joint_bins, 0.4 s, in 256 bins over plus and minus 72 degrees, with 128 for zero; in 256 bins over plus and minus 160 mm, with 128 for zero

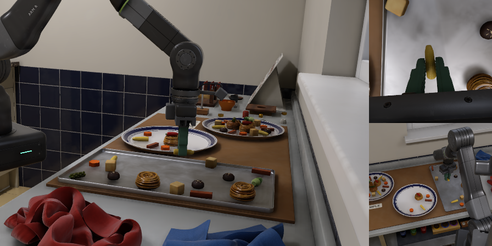R joints -32 50 77 0 53 -10, 565 242 70, 0 0 -100, 67 -74 0, 14. Torso joints 476. Base. Camera 1138 -518 356, -59 78 -22, 79 61 6

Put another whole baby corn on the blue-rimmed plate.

109 125 128 127 130 194 29 128 128 128 128
